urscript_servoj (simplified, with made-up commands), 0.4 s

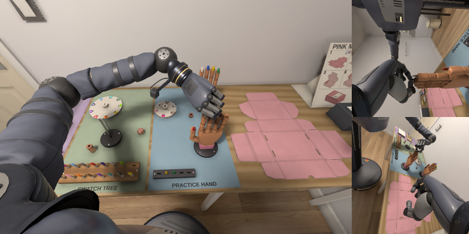R joints 116 78 -99 87 131 -95 -69, 440 -410 276, 0 0 -100, 8 100 0, 14, tips 17 26 106, 17 67 108, 7 44 74, -10 40 66, -21 39 59. L joints 73 43 -71 103 140 -62 -120, 441 0 222, 21 -76 -61, 87 43 -23, 0, tips 18 -36 106, 19 -52 108, 7 -43 72, -9 -40 64, -22 -39 58. Torso joints 646. Base. Head 19 50. Camera 123 25 551, 61 21 -77, 32 -95 0
right: servoj([2.0331, 1.3611, -1.7351, 1.5187, 2.2813, -1.6584, -1.2028])
right: rq_move(218)
right: set_thumb([0.017, 0.026, 0.106])
right: set_index([0.017, 0.067, 0.108])
right: set_middle([0.007, 0.044, 0.074])
right: set_ring([-0.010, 0.040, 0.066])
right: set_little([-0.021, 0.039, 0.059])
left: servoj([1.2779, 0.7436, -1.2346, 1.8026, 2.4427, -1.0734, -2.0863])
left: rq_move(255)
left: set_thumb([0.018, -0.036, 0.106])
left: set_index([0.019, -0.052, 0.108])
left: set_middle([0.007, -0.043, 0.072])
left: set_ring([-0.009, -0.040, 0.064])
left: set_little([-0.022, -0.039, 0.058])
set_torso([0.646])
set_base([0.000, 0.000, 0.0000])
set_head([0.3301, 0.8722])

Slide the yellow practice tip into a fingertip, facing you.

right: set_thumb([0.017, 0.027, 0.106])
left: rq_move(233)
left: set_thumb([0.017, -0.030, 0.106])
left: set_index([0.018, -0.063, 0.108])
left: set_middle([0.007, -0.043, 0.074])
left: set_ring([-0.009, -0.040, 0.065])
left: set_little([-0.022, -0.039, 0.059])
set_head([0.3290, 0.8725])
